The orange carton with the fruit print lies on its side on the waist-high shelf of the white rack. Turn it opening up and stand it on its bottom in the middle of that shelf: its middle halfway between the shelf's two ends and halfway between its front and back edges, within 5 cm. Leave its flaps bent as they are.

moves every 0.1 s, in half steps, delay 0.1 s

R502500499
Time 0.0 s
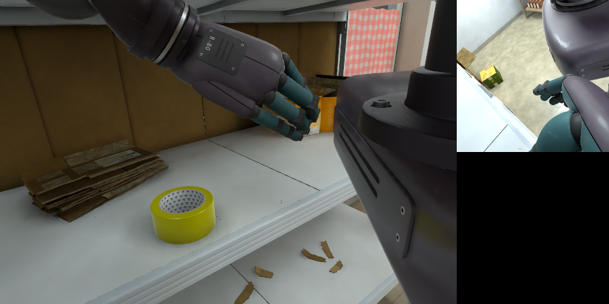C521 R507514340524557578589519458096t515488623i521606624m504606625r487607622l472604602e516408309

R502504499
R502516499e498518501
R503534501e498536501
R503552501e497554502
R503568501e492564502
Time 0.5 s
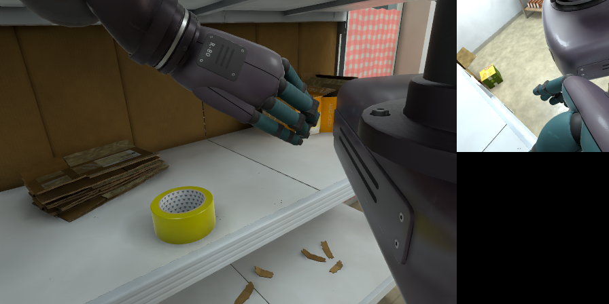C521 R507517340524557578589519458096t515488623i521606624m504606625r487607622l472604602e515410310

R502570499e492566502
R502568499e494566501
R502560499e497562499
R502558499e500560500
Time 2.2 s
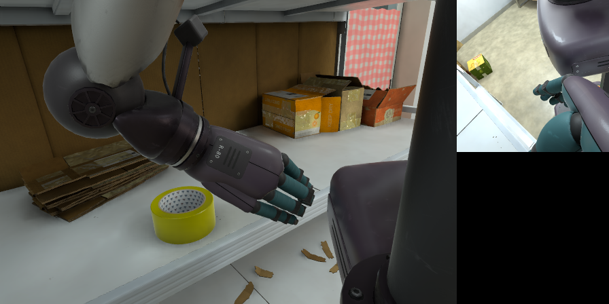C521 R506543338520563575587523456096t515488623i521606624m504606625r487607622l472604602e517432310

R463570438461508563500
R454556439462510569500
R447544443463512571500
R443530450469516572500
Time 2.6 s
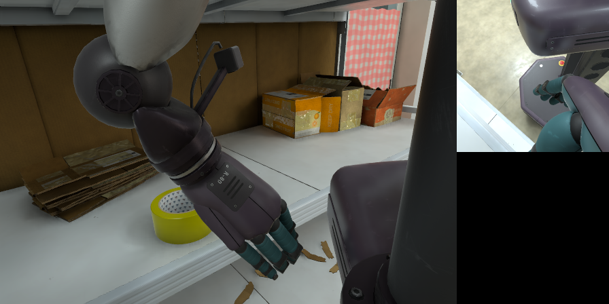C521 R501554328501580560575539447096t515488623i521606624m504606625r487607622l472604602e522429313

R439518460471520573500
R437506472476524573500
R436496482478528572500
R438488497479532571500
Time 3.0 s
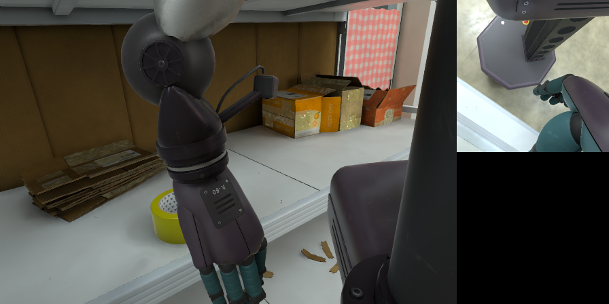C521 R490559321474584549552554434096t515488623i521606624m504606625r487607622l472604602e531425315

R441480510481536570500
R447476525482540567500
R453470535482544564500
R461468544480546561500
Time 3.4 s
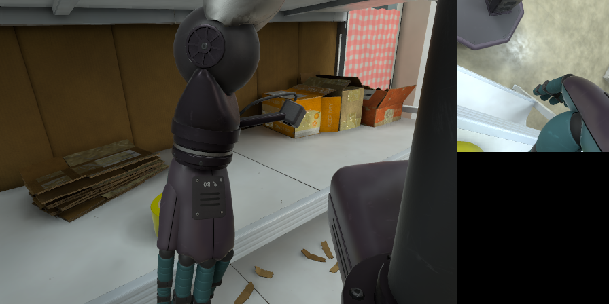C521 R480556321454575547517559421096t515488623i521606624m504606625r487607622l472604602e540424320

R467464554479550559500
R475460564478552557500
R482456571477554556500e600556624
R488454577479554554500e608566619
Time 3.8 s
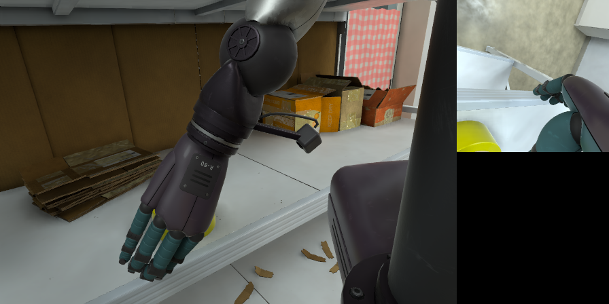C521 R474551328445565553479550416096t515488623i521606624m504606625r487607622l472604602e551427336

R495456585478556553500e612576610
R503456591477556551500e618584597
R512458598474558550500e622590583
R520458604473558549500e626594571
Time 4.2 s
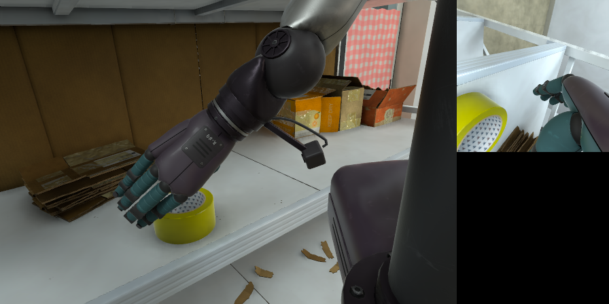C521 R472545341445556562443529423096t515488623i521606624m504606625r487607622l472604602e567438353

R527462612473558549500
R537464620474560546500
R545468627474560546500
R557472634474562543500e622598513
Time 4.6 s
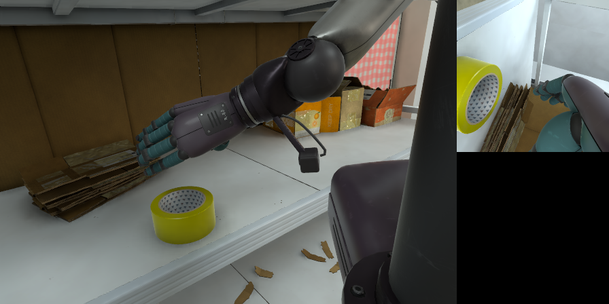C521 R476538359452553570418501442096t515488623i521606624m504606625r487607622l472604602e587452363

R566476638474562543500e618598502
R575480642475562540500e609592491
R582484645476560538500e601586482
R588490643475558536500
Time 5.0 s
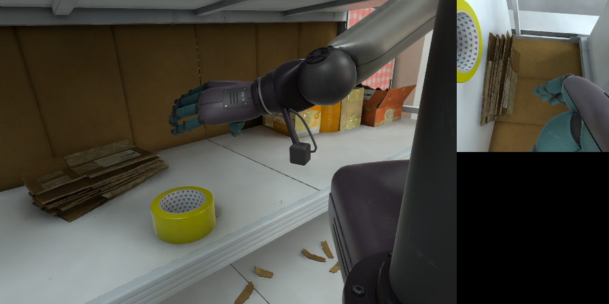C521 R485535380464554576407475473096t515488623i521606624m504606625r487607622l472604602e605466364

R592494643477558535500
R597496640477556532500e564558471
R600498636477556532500e554550473
R603500634476554530500e549546473
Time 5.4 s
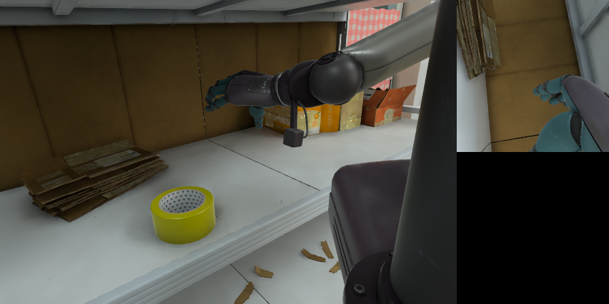C521 R499534402477559578410456507096t515488623i521606624m504606625r487607622l472604602e618477360

R607500632476554530500e541542475
R609500633477552532500
R613500631477552532500
R615502627475552536500e525528483
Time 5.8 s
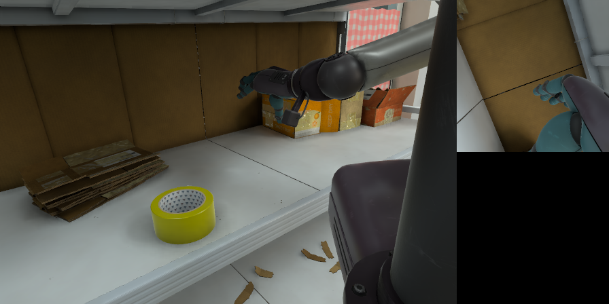C521 R515534423489566575425445537096t515488623i521606624m504606625r487607622l472604602e625484356

R617500626476552538500e518524487
R617500621476552542500e515528491
R613498619477550544500e510528497
R600496606479546543500e505528501
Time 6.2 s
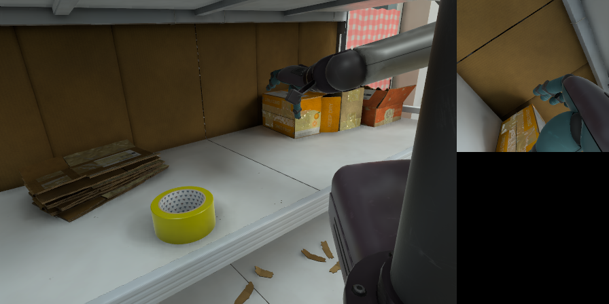C521 R533535443495574567450440562096t515488623i521606624m504606625r487607622l472604602e628488353

R586496589481540539500e504524502
R566496568486532532500e500520504
R548496548491524524500e499516505
R529498529495514515500e497514507
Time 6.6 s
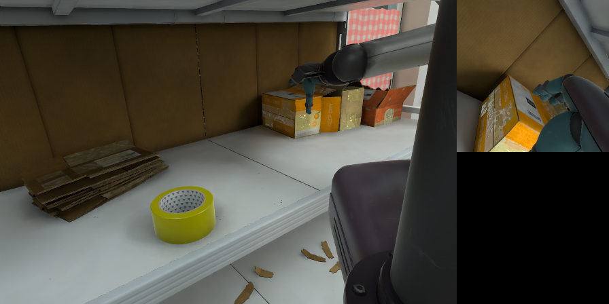C521 R547535458492579560479440577096t515488623i521606624m504606625r487607622l472604602e629491353

hold
R505498504
hold
hold
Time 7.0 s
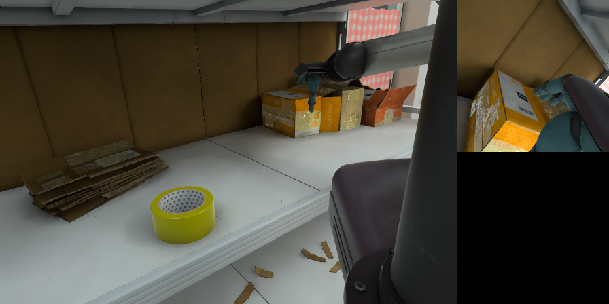C521 R551535462491580559488441579096t515488623i521606624m504606625r487607622l472604602e629493354

hold
hold
R501496497
R500496496
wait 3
R491508508499502503500
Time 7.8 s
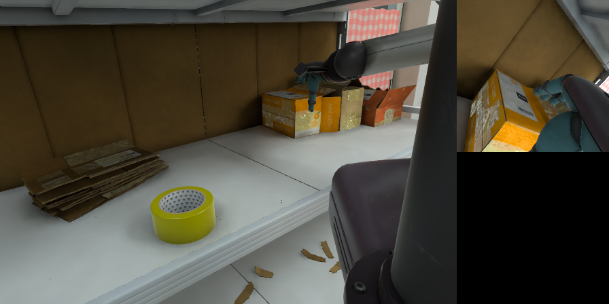C521 R551534461491580559488440579096t515488623i521606624m504606625r487607622l472604602e629493354

R481520518498504508500
R469532530497506511500
R465538535497506514500
R465536535497506514500
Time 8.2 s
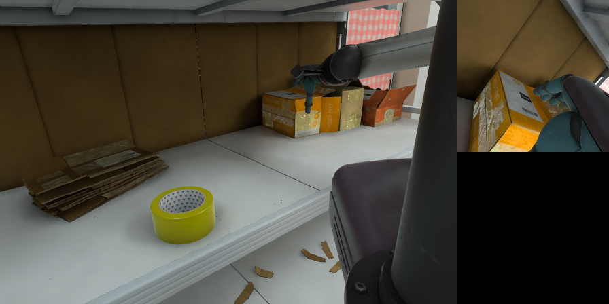C521 R549537464489581558491441580096t515488623i521606624m504606625r487607622l472604602e627495356

R471534529497506511500
R479530519498504508500e479540524
R489528509
R497522502
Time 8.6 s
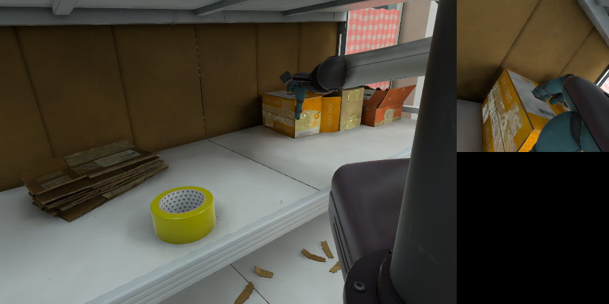C521 R544542469486581557497442581096t515488623i521606624m504606625r487607622l472604602e622501362

R497518495
R494512482
R491506466500498500500
R484504442500496500500e517506485
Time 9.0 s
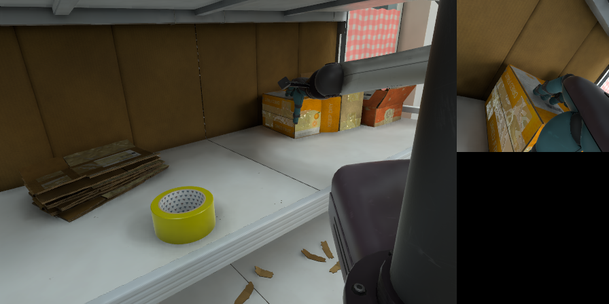C521 R543546469485581557498442581096t515488623i521606624m504608625r487607622l472604602e622505362

R478502420e525506476
R469502397500494500500m500497501e527508475
R464500382500492500500e528508472
R462500369498492501500m500497501e531508470
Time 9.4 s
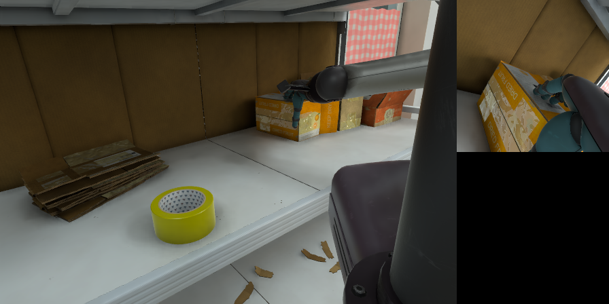C521 R540546459484580557496442581096t515488623i521606624m504608625r487607621l472604602e625506359

R460498366498492501500e524510474
R461500365497492499500m500496500e523506477
R460500366499492498500e518508483
R464502377499492498500m500496500e509512488
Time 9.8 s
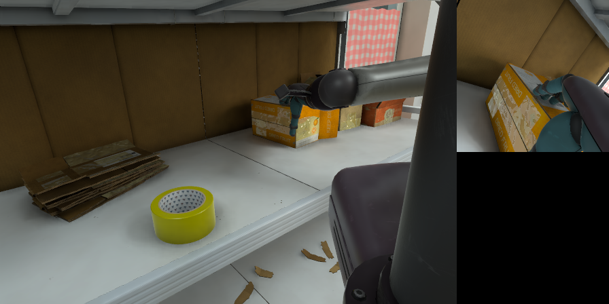C521 R534546439482580556493442581096t515488623i521606624m504608625r487607621l472604602e629507355

R467500389498492501500m500495501
R473500411498494501500
R481498432
R487482459m500495501
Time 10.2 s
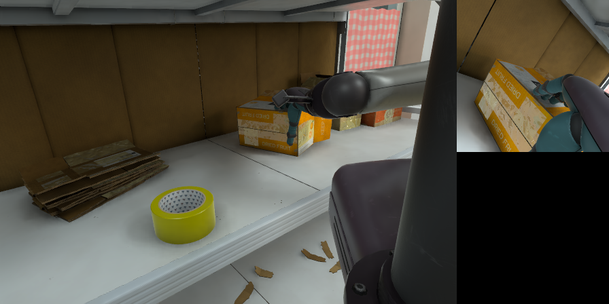C521 R528546422480580556490441580096t515488623i521606624m504607625r487608621l472604602e630509353

R489466478499498498500e492476507
R478464502499502494500m500496501e472470531
R458474516499504487500m500502500e448472557
R441488526499508482500m500503500
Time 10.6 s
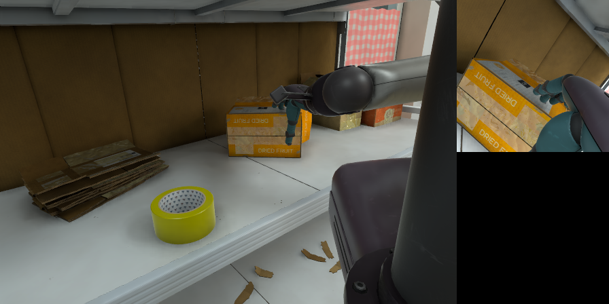C521 R526542417480581555489442581096t515488623i521606624m504603626r488607622l472604602e629506354

R436496529499510482500m500503499
R451500520499508487500
R471498510m500501500
Rm500501500
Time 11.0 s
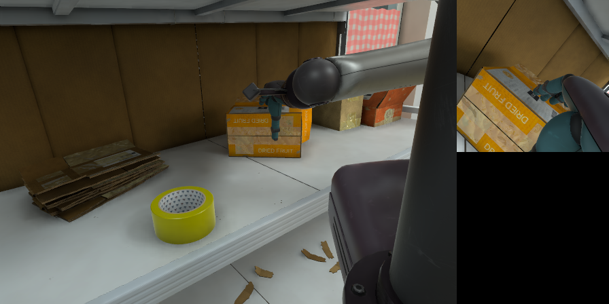C521 R518541421489583555487444582096t515488623i521606624m504606625r488607622l472604602e617503365

hold
hold
hold
R510500501499492503500
R518502503499484505500
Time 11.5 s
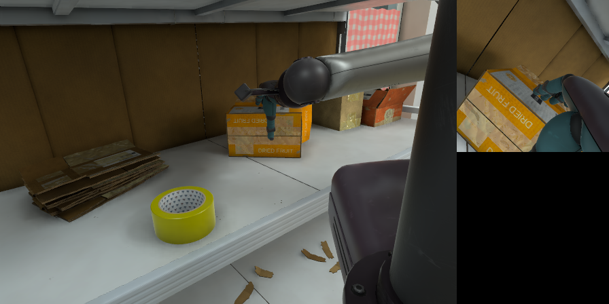C521 R516541422491583555487444582096t515488623i521606624m504606625r488607622l472604602e615502367

R528502504497478507500e563504449
R533500504496472509500
R534500506494470510500
R534500506496470512500
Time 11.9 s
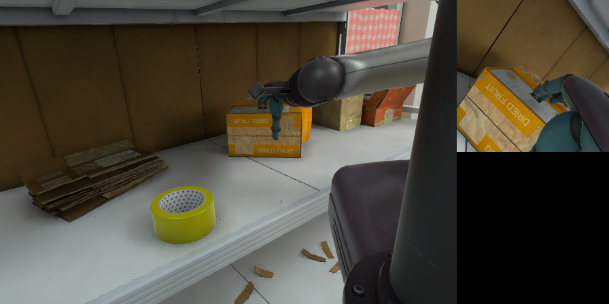C521 R519542423484583553481445581096t515488623i521606624m504606625r488607622l472604602e622502361

R531500505494474510500
R525502503496478509500
R517508501499484505500
R509516499
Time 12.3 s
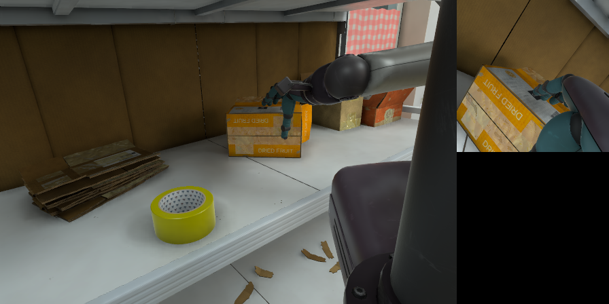C521 R523542423472584547472446579096t515488623i521606624m504606625r488607622l472604602e632501352

R503520498
R501518497
R498512497500506500500
R497506495500512500500e491522512
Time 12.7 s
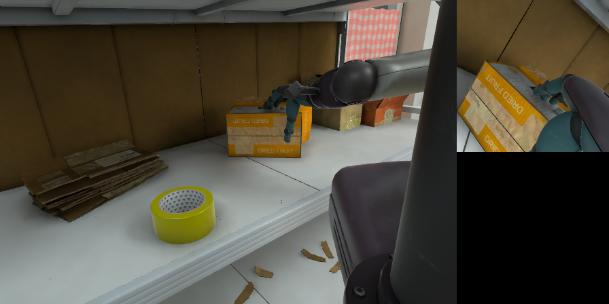C521 R524545424469583546469445578096t515488623i521606624m504607625r488607622l472604602e633503349

R494504494500522500500
R490502492498530501500m500498501
R488502491498540501500e450534553
R487500489498546501500m499496501e437534563
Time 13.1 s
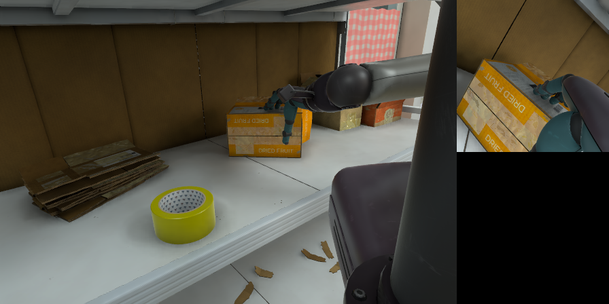C521 R524545423473583549476445580096t515488623i521606624m505609625r488608621l472604602e631507352

R486500488499550498500e424536571
R485502486499552498500m499495501r500499500
R485502486499552498500m499495501
R485502486500552500500r500498501
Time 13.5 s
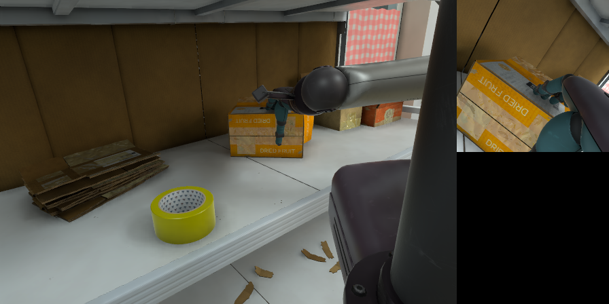C521 R522545422485583554497445584096t515488623i521606624m504609625r488608621l472604602e621512362

R485500486500548500500m499494501
R486500488500544500500
R488500488499536498500m499494501
R492498491497528499500m499494501e442516528
